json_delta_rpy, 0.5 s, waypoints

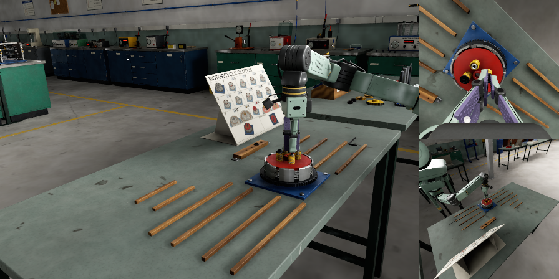R 438 513 121, 0 0 -100, -80 61 0, 4. Base. Camera -206 1265 468, 77 -55 -31, -59 -80 -4

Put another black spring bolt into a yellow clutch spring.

{"arm": {"position": {"x": 0.3, "y": 0.3, "z": -4.6}, "rotation": {"roll": 0.0, "pitch": 0.0, "yaw": -6.3}, "grip": 0.00}}
